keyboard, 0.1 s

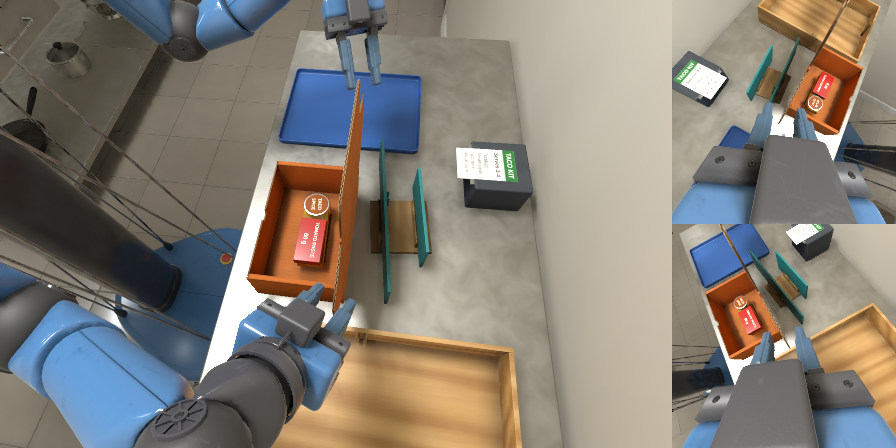R -24 417 111, 34 69 64, 88 0 -47, 32. L 29 418 493, 15 69 -70, -98 0 -21, 32. Base. Camera 1511, -3 88 47, 100 4 0

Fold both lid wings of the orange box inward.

R> d1 f9 w8 q3 z3 L> f8 s8 e3
